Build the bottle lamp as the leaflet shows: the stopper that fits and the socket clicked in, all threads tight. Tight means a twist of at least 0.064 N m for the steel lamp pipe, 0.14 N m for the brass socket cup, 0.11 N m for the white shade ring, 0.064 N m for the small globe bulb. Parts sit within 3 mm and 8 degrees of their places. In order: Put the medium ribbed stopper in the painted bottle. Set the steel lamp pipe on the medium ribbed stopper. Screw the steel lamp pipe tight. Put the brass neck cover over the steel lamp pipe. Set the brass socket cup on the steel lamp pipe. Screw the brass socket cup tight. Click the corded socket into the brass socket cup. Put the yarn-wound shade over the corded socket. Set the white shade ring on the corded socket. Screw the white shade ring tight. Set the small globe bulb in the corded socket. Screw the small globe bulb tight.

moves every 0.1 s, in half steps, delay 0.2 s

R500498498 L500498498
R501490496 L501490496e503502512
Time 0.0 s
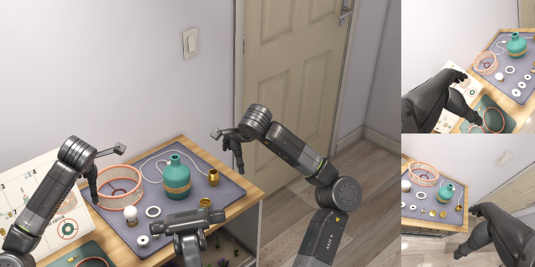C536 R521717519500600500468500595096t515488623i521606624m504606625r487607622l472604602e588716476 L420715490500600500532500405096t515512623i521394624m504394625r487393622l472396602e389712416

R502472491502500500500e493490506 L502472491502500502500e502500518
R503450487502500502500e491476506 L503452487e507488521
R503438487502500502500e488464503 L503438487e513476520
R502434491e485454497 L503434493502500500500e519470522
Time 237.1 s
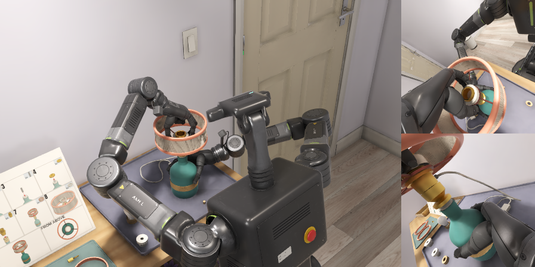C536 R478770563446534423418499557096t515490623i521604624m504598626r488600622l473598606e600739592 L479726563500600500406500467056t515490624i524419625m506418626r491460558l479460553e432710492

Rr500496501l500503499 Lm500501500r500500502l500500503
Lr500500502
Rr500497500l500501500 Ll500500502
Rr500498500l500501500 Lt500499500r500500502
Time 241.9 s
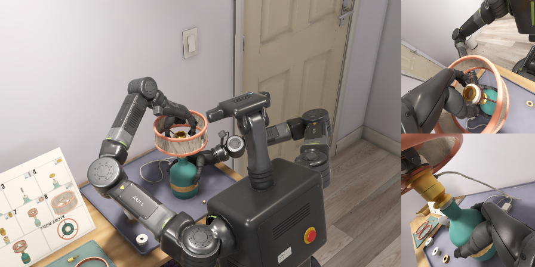C536 R478770562446534423418499557096t516490623i521605624m504598626r488600622l472605602e600740593 L479726564500600500406500466060t515491625i523415626m506416626r490460562l479461555e432710493

L499498496500462502500r500500502
L499498496500418502500r500500502l500500501
L499498496502390500500l500500501
L499498496502384500500r500499501l500500501e480442437
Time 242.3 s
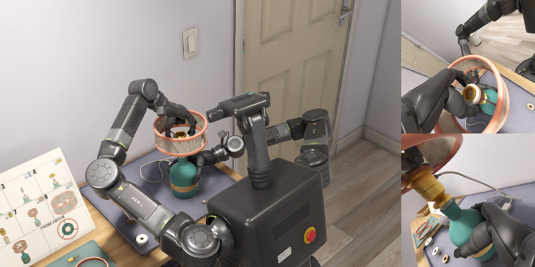C536 R478770562446534423418499557096t516490623i521605624m504598626r488600622l472605602e600740593 L479727564499600499412499452059t515490625i523416626m506416626r490461564l479462558e431710491

L499498496502384500500r500499501l500499501
L501496496502384500500
L502498498502382498500l500499501
L500498498502380498500e555422518
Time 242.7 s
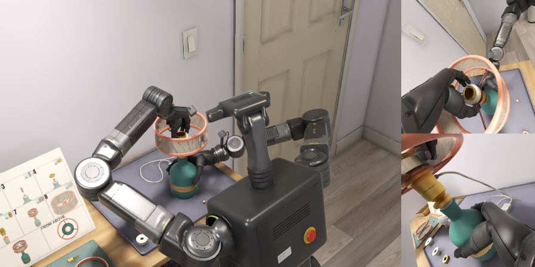C536 R478770562446534423418499557096t515490623i521605624m504598626r487600622l472605602e600740592 L479726563499600500471499404059t515490625i523416626m506416626r490460566l479461559e427700479

L500498498500378498500
L499498496500378500500e584430545
L499496496500378500500
L499496496500376500500i500499500m500501500
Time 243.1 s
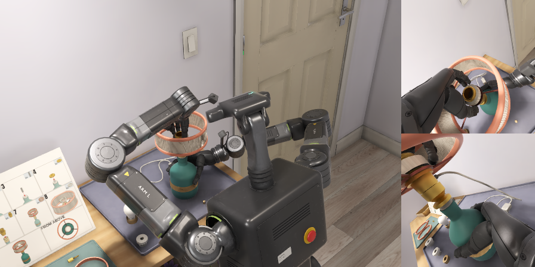C536 R478770562446534423418499557096t515490623i521605624m504598626r488600622l472605602e600740593 L479727563500600500550500413059t515490625i523416626m506416626r490459566l478461560e436685481

L501500496500376500500t500496500i500504500m500505500e600472562
L501500496500378500500
L501498496500410500500t500496500m500506500e574494545
Lt500501500i500505500m500506500
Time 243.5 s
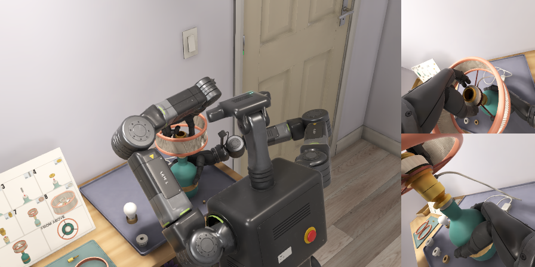C536 R478770562446534423418499557096t515490623i521605624m504598626r488600622l472605602e600740592 L478727563500600500598500479055t515489625i523417626m506419626r490459566l478461560e454676492

L499498496500496500500m500506500
L499498496500510500500i500505500m500506500
L500498498500538500500i500506500m500501500
L500498498500576498500i500506500e455488457
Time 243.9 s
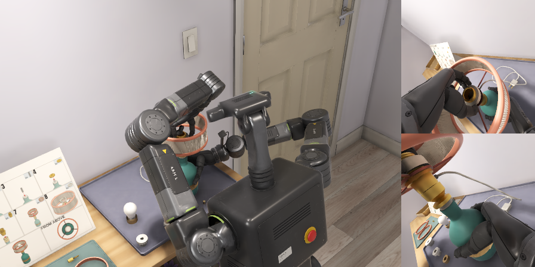C536 R478770562446534423418499557096t515490623i521605624m504598626r488600622l472605602e600740593 L479726563499600500600500506050t515489625i523423626m506426626r490459566l478461560e462675497

L502498498500608498500t500497500i500503499m500503499
L503498497500618500500t500491499i500505498m500507498r500500498l501500499
L503500497500622500500t501486498i499508498m500509497r500500497l501500497
L503498497500624500500t501486498i499509498m500509497
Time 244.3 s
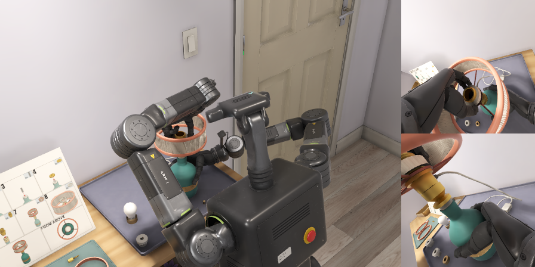C536 R478770562446534423418499557096t515490623i521605624m504598626r488600622l472605602e600740593 L478727563500600500585500447047t515487624i524425626m506426626r490459565l479461559e450675487

L503498497500622500500i499509499r500500497l501500497
L503498497500620498500t500488499r500500497
L503498495500620498500l500500498e438580479
L501498496502618498500r500500497l500500498
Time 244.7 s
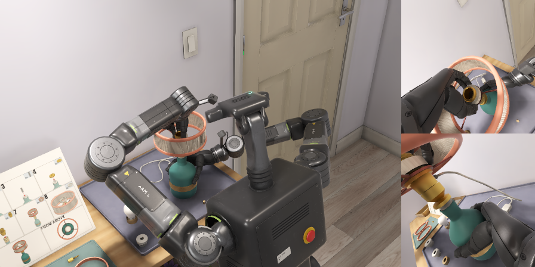C536 R478769562446534423418499557096t515491623i521605624m505598626r488600622l472605602e600740593 L478727563499600499529500404045t515486624i524425625m506427625r490460562l479461556e436684480

L501500496502618498500
L501500496500616498500r500499497l500499498
L501500496498616498500
L501500496498618500500
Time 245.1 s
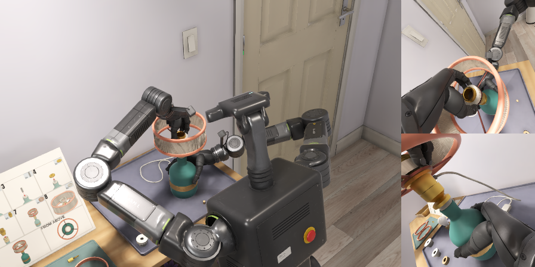C536 R478769562446534423418499558096t515491623i521605624m504598626r488600622l472605602e600740593 L479727563499600500452500412045t515486624i524425625m506427625r490460559l479460554e427699479

L501500496500600500500t501493499i500505499m500505499
L499500496502554500500t500499500i500501500m500501500r500500501
L499498494500516500500t500501500i500499500m500499500l500501501
Lt501501500i500498500m500498500
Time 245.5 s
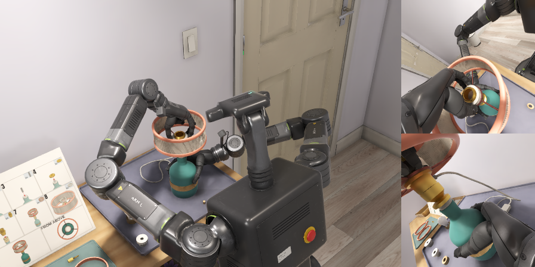C536 R478769562446534423418499557096t516491623i521605624m504598626r488600622l472605602e600739593 L479727563500600500406500465046t514487624i524426625m506427625r491459558l479460553e431710491

Lt501502500i500498500m500498500
Lt501503500i500497500m500498500
Lt500504500i500492500m500492500r500500502l500500502
Lt500501500m501491500r500500503l501501502
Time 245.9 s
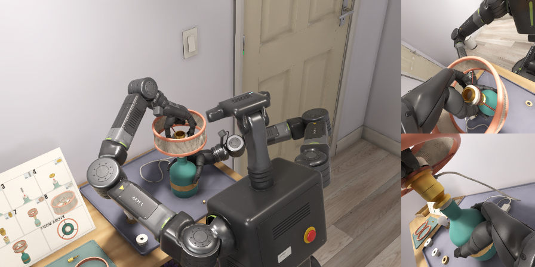C536 R478769563446534423418499558096t516491623i521605624m504598626r487600622l472605602e600739593 L479727563500600500406500467051t515489624i524423626m506423625r491459559l478461553e432710492

L499498496502474500500i500496500m501492499r500500504l501501503
L497498497502430500500m501498500r499500503e472480455
L497498497500396500500m500501500r499500503l500500502
L499496496502386500500m500502500l500500502
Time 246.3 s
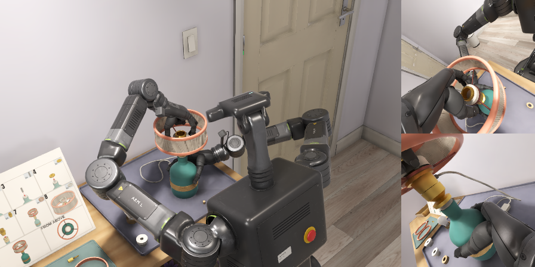C536 R478770562446534423418499557096t515491623i521605624m504598626r487600622l472605602e600740593 L479727563500600500410500456061t515491624i524416626m506414625r491459562l479462556e431710491

L502498498502384500500m500502500r500500502e495432452
L500498498502382500500l500500501
L499498496502382498500r500500501l500499501
L500498498502380498500r500501501
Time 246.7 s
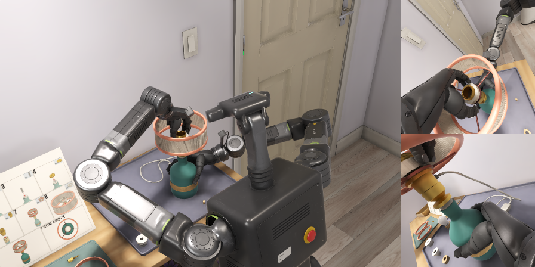C536 R478770562446534423418499557096t515491623i521605624m504598626r487600622l472605602e600740592 L479727563499600500466499406060t515491624i524416626m507416625r490459565l479462559e426701479

L502496498500378500500e569422532
L500498498500376500500
L500498498500376500500e592438553
L499498496502378500500
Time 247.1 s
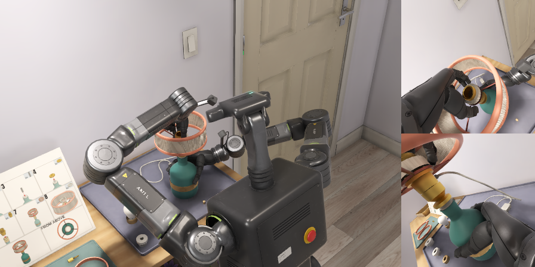C536 R478770562446534423418499557096t515491623i521605624m504598626r487600622l472605602e600740592 L479727563500600500544500410059t515491624i524416626m507416625r490460566l479461559e434686480

L499498496500378500500t500495500i500504500m500504500
L499498496500376500500m500505500e595490567
L502498498500396500500t500495500i500505500m500505500
L502498498500442500500t501501500i500505500m500505500
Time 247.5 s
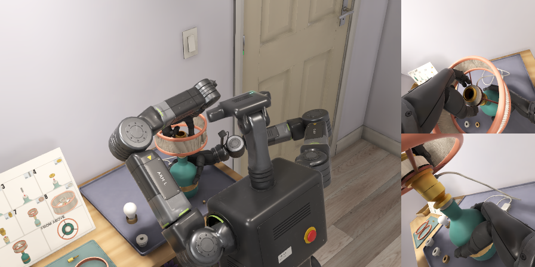C536 R478770562446534423418499557096t515491623i521605624m504598626r487600622l472605602e600740592 L478727563500600500596500472055t515489624i524418626m507419625r490460566l479461559e452677491

L499500496500486498500t501501500i500505500m500505500
L497500495500506498500i500505500m500505500
L499498496500526498500i500506500m500505500e489492486
L502498498500564500500i500506500m500505500e473478461
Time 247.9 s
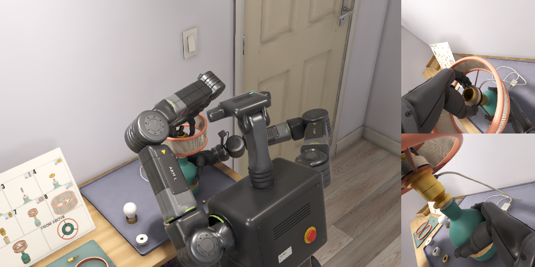C536 R478770562446534423418499557096t515490623i521605624m504598626r488600622l472605602e600740593 L478727563500600500600500506049t515489624i524424626m507425625r490460566l479461559e462677498

L502498498500600500500t500497500i500502500m500501500e444482441
L502498498500620500500t500491500i500504499m500504499r500499499l500500499
L503500497500624500500t500486499i499507498m499506498r500500497l501500497
L505500497500622500500t500486498i499510498m499508497
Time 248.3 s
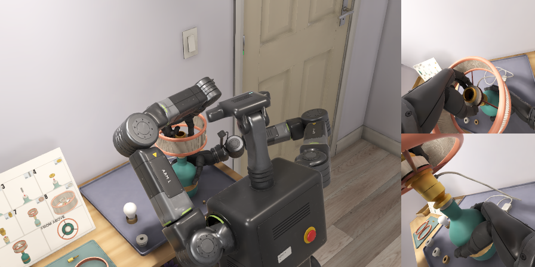C536 R478770562446534423418499557096t515491623i521605624m504598626r487600622l472605602e600740593 L478727563500600500592500462047t515488624i524425626m507426626r490460566l479461559e456674491

L505500497500622500500r500500497l501499497
L505500497500622498500r500500497
L503500495500622498500t501488499r500500497l500500498
L501500496500620498500r500500497l500500498
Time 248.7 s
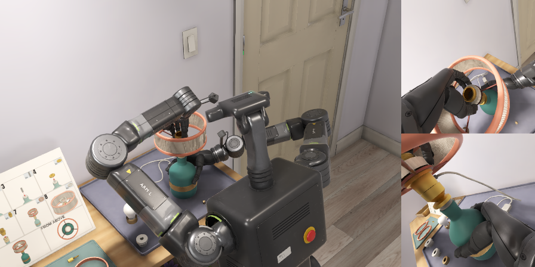C536 R478769562446534423418499557096t515491623i521605624m504599626r488600622l472605602e600740593 L478727563499600500535500406045t515486624i524425626m506427625r490460562l479460556e437682480

L501500496500620500500
L501500496500618498500r500499497l500499498
L501500496500618498500
L501500496500618498500
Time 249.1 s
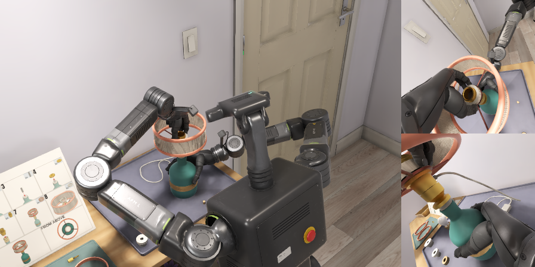C536 R478769562446534423418499558096t515491623i521605624m504599626r488600622l472605602e600740593 L479727563499600500457499410045t515486624i524425626m506427625r490460559l479460554e427698479

L501500494500610498500t501491499i499507499m500505499l500500499
L501500494500568498500t500497500i500502500m500501500l500500501
L499500494500526500500t500501500i500499500m500499500r500500501l500500501
Lt500501500i500498500m500498500
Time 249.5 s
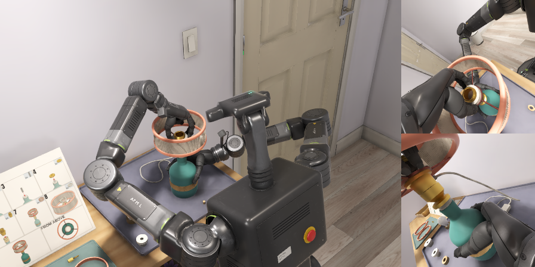C536 R478769562446534423418499558096t516491623i521605624m504598626r488600622l472605602e600739593 L479727563500600500407500462045t515487625i523426626m506427625r490459557l478459552e430710490

Lt501502500i500498500m500498500
Lt501503500i500498500m500498500
Lt500505500i500493500m500493500r500500501l500501501
Lt500502500m501492500r500501504l501502503
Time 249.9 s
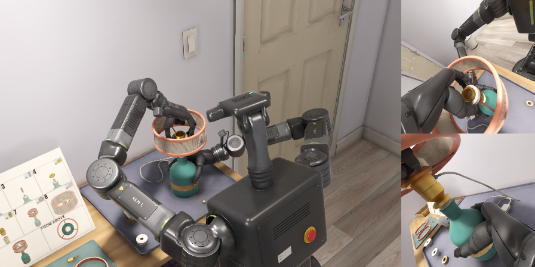C536 R478769563446534423418499558096t516491623i521605624m504598626r487600622l472605602e600739593 L479727563500600500406500467050t515488625i523423626m505423625r490459558l478459553e431711492

Lm501493500
Lt500499500r500500504l501501503
Lm500500501r500499504
Lt500499500m500502500l500500502
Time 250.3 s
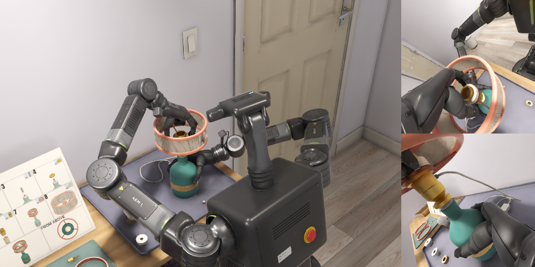C536 R478770562446534423418499557096t515491623i521605624m504598626r487600622l472605602e600740592 L479727563500600500406500466061t515491625i523416626m506415625r490460562l479461556e431711492

Lr500500502l500500502
L502498498500498500500
L500498498500466500500l500500501e484490475
L500498498500422500500
L497496497500392500500e466458432
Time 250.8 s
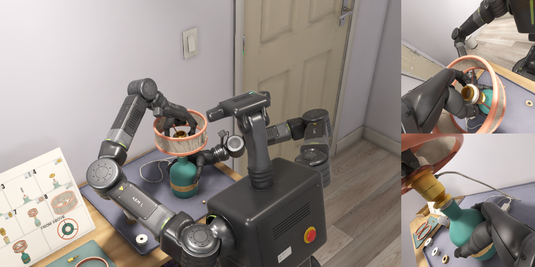C536 R478770562446534423418499557096t515491623i521605624m504598626r487600622l472605602e600740592 L479727563500600500406500466059t515490625i523416626m506416625r490460566l479461559e431711492

L499496496502384500500
L500496498502382500500
L500498498502382500500e519422473
L500498498502382498500
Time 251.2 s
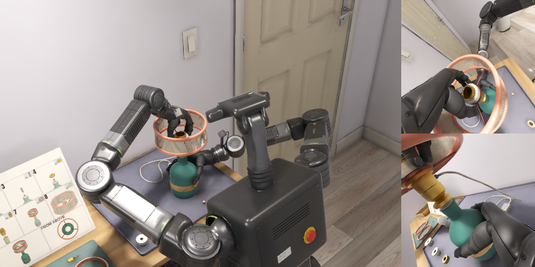C536 R478770562446534423418499557096t515491623i521605624m504598626r487600622l472605602e600740593 L478727563499600499443499418059t514490625i523416626m506416625r490460566l479461559e426703481

L500498498502380498500
L500496498500378498500e571422531
L500496498500378500500
L500496498500378500500
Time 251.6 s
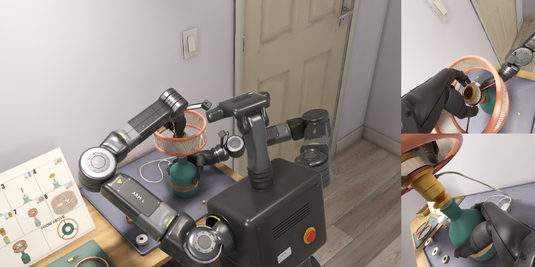C536 R478770562446534423418499557096t515491623i521605624m504598626r487600622l472605602e600740593 L478727563500600500519500402059t515490625i523416626m506416625r490460566l479461559e432688478

L500498498500376500500e598460564
L499498496500378500500t500496500i500504500m500505500
L499498496500376500500
L501500496500406500500t501500500i500504500m500505500
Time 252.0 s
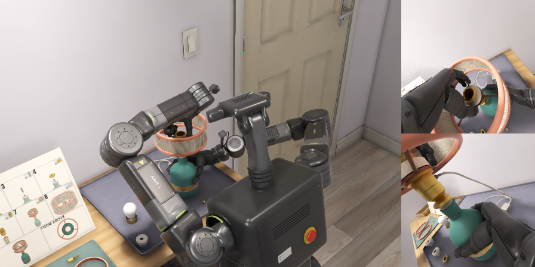C536 R478770562446534423418499557096t515491623i521605624m504598626r487600622l472605602e600740593 L478727563500600500585500447059t515490625i523416626m506416625r490460566l479461559e449677488

L500500498t501501500i500505500m500505500
L500500498500492500500i500505500m500505500e512498506
L499498496500508498500i500505500m500505500
L499498496500532498500i500506500m500505500
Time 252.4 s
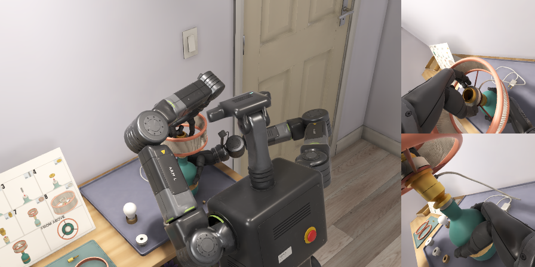C536 R478770562446534423418499557096t515491623i521605624m504598626r488600622l472605602e600740593 L478727563499600500600501507053t515490625i523421626m506423625r490460566l479461559e462677498

L500498498498572498500i500506500m500500501
L500500498500606500500t500499500i500501500m500501500e427502447
L502500498500618500500t500493500i500503499m500503499
L502500498500622500500t501487499i500506498m500506498r500500497l501499498
